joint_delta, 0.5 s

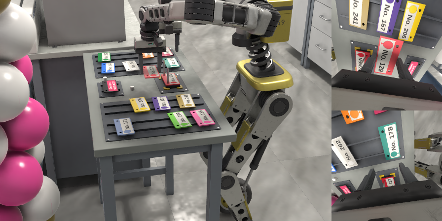R joints 103 46 -103 132 -86 81 -5, 314 -140 94, 0 1 -100, -100 1 0, 67. L joints 110 26 -112 103 -75 74 -20, 423 81 101, 1 0 -100, 100 -2 1, 55. Torso joints 399. Base. Camera 678 1692 765, -17 -87 -46, -98 20 -1

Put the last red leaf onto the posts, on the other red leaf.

R479785459552428525271500 L523419540618509483699494 B500500500
